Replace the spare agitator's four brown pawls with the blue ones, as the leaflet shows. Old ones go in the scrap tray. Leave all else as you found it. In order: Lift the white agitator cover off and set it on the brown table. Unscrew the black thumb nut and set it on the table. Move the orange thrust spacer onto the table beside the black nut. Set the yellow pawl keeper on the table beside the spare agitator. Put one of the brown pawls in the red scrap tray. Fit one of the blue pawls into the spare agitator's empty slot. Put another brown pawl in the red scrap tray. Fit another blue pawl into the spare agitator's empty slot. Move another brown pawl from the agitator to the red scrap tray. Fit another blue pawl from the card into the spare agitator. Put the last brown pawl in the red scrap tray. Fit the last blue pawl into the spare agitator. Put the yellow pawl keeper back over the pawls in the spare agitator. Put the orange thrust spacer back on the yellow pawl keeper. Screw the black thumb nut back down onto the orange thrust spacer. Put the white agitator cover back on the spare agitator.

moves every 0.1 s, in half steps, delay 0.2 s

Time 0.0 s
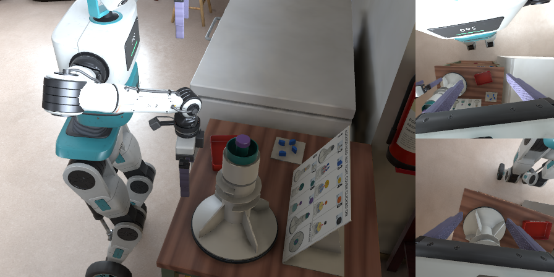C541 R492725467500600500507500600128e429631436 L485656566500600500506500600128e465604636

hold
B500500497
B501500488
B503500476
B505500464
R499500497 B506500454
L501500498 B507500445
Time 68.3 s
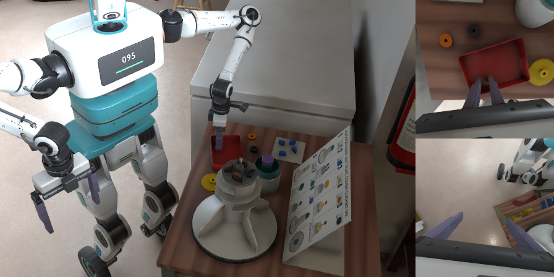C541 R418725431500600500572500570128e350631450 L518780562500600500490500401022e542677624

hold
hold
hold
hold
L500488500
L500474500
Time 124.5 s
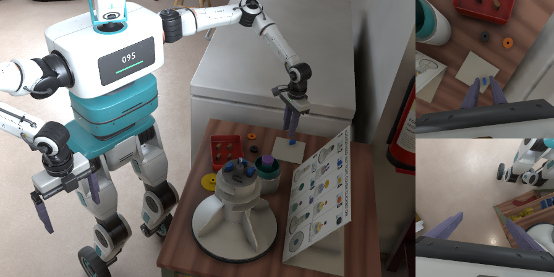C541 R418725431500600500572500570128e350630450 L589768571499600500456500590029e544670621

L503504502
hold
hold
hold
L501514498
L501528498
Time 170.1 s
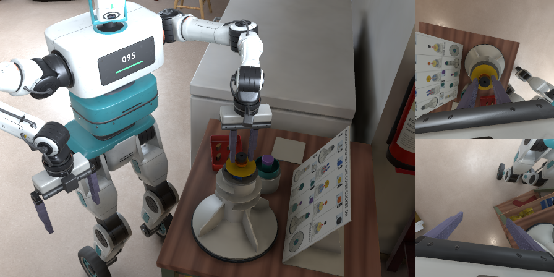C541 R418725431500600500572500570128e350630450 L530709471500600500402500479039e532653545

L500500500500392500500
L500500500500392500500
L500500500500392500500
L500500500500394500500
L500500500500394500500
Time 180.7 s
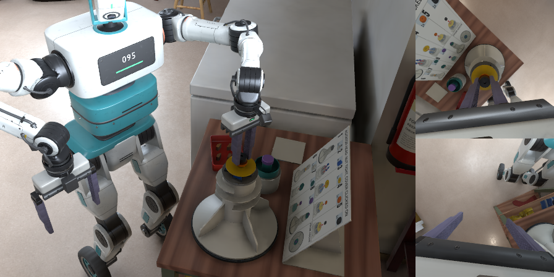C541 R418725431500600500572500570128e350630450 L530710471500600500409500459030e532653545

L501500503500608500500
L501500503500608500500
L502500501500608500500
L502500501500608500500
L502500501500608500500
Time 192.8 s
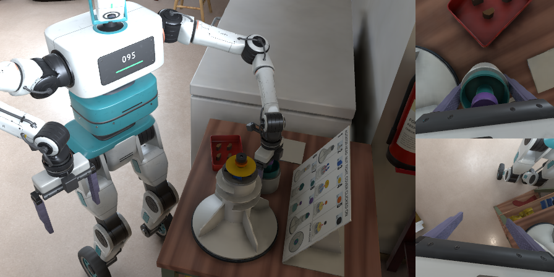C541 R418725431500600500572500570128e350630449 L559779518500600500555500584103e547686588

L498404496
L496396495
L496392492
L494392491e504450501
L492394487
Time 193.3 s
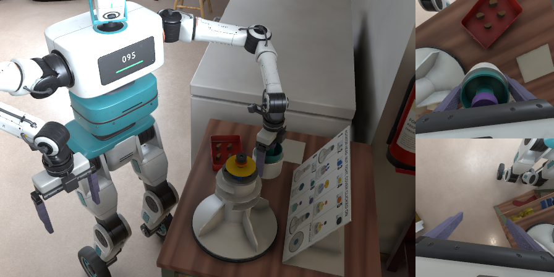C541 R418725431500600500572500570128e350630449 L558758517500600500555500584103e549678591

L489394483
L486394478
L483396474
L480400465
L477404458
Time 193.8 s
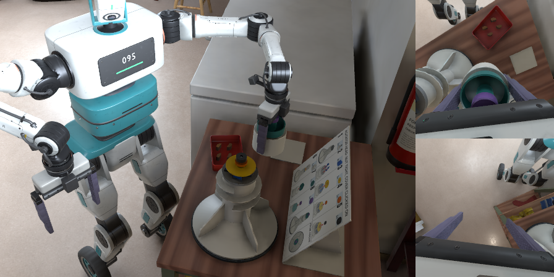C541 R418725431500600500572500570128e350631450 L555726513500600500555500584103e549664586

L471412450
L462420441
L456434430e473452429
L452448420e464448428
L450468413e458464419
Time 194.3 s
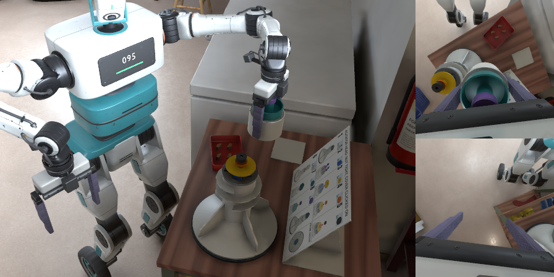C541 R418725431500600500572500570128e350630450 L547701499500600501555500584103e544652569

L446486411e453482416
L448502415
L455512424
L471520450
L487524477
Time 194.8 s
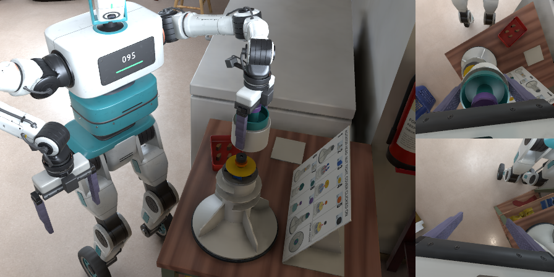C541 R418725431500600500572500570128e350630450 L533696476500600501555499584103e531647546

L497514493497500501500
hold
hold
hold
L500500500
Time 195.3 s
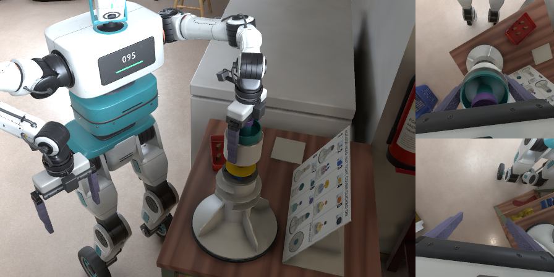C541 R418725431500600500572500570128e350630450 L530700471500600500555500583103e530648544

hold
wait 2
L500510500
L500522500
L500532500
L500536500
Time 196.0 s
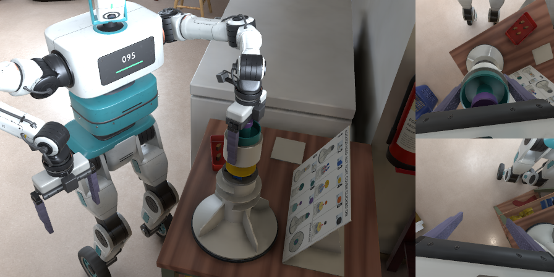C541 R418725431500600500572500570128e350630450 L530703470500600500555500583103e530650544

L500538500
L499536502
L500532500
L500528500
L500522500
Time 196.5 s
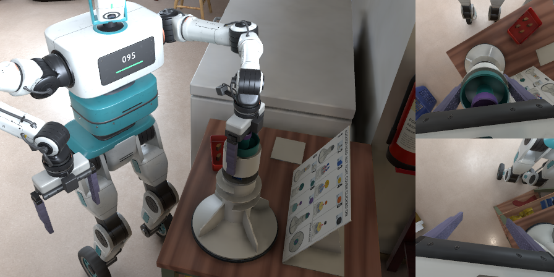C541 R418725431500600500572500570128e350630450 L530713470500600500555500583103e532655545

L500516500
L500510500
L500506500
L500506500
L500508500
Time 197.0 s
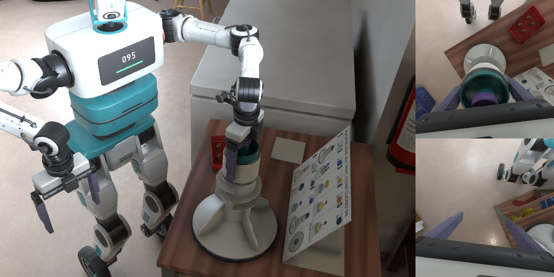C541 R418725431500600500572500570128e350630450 L530717471500600500555500584103e533657545

L500514500
L500516500
L500518500
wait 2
L501522498
L501526498
L500528500
L500532500
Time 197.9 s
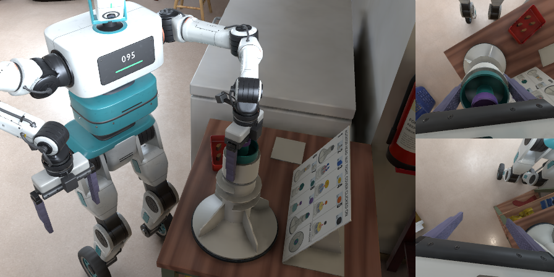C541 R417725431500600500572500570128e350630449 L530717471500600500555500584103e533657545

L500536500
L501540498
L501544498
L501546498
hold
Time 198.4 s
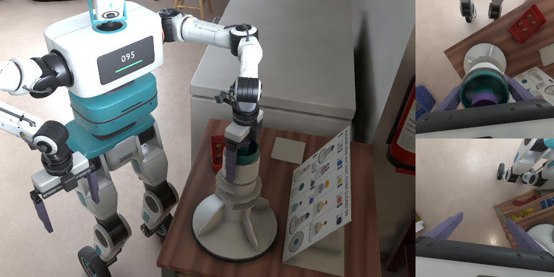C541 R417725431500600500572500570128e350630449 L530718471501600500555500584103e533657545

hold
L501534498
L500524500
L500512500
L500502500
L501498498
L501496498
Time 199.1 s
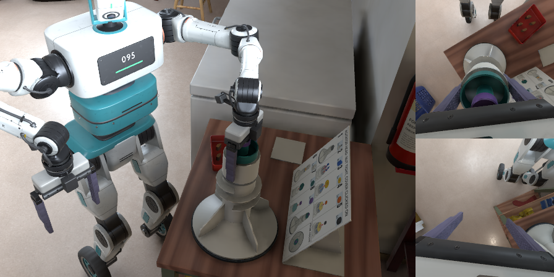C541 R418725431500600500572500570128e350631450 L530718471501600500555500584103e533657545

L501494498
hold
hold
L500498500500500500500
hold
hold
hold
L500500500500500500525
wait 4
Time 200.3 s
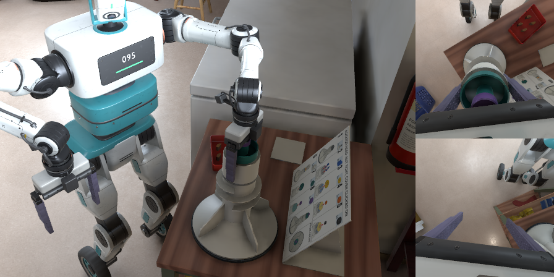C541 R418725431500600500572500570128e350630450 L530718471501600500555500584105e533657545

hold
L500494500
L500478500
L500458500500502500500
L500436500
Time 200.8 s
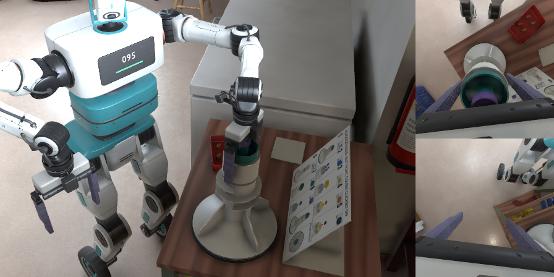C541 R418725431500600500572500570128e350630450 L530716471501600500555500584128e533657545

L500420500
L500412500
L498410499
L499410502
L494416513
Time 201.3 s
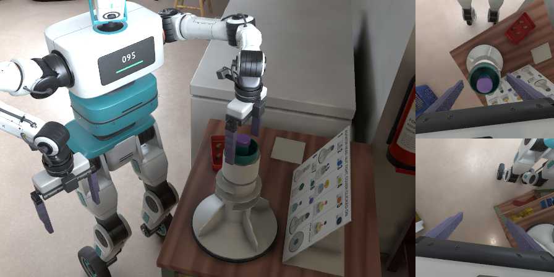C541 R418725431500600500572500570128e350630450 L530693470500600500555500583128e528645543

L482434538e499446533
L473456554e516446556
L478480550e520470549
L486496532e516492530
L494502513e508500513
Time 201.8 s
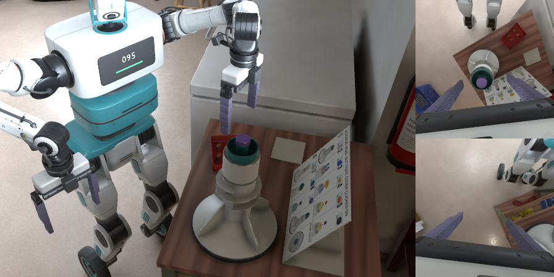C541 R418725431500600500572500570128e350631450 L525678480501600499555500583128e528633552

Le502500501
hold
hold
hold
hold
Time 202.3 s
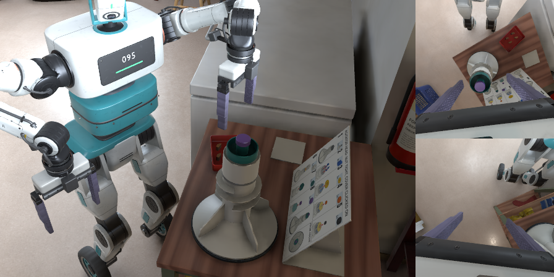C541 R418725431500600500572500570128e350630450 L524678482501600500555500583128e529633553

hold
hold
hold
hold
hold
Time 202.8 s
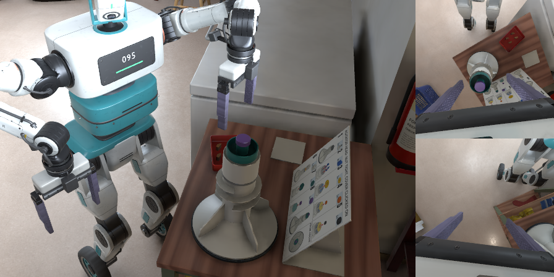C541 R418725431500600500572500570128e350630450 L524678482501600500555500583128e529633553

done
